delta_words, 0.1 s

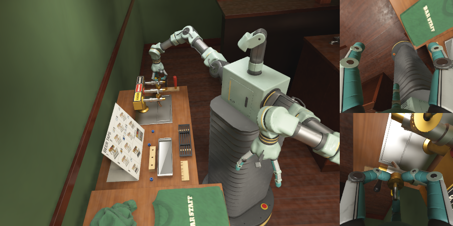R -166 1001 1578, 0 100 0, -99 0 16, 27, tips 0 -22 132, 17 10 132, -20 11 132. L 273 753 548, 0 100 0, -100 0 3, 142, tips 0 82 147, 71 -41 147, -71 -41 147. Base. Camera 1204, -5 65 76, 100 8 0

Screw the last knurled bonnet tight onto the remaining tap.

R near 1 tipaway 0 close 5t500499500i500500501m501500500 L right 0 B500500500
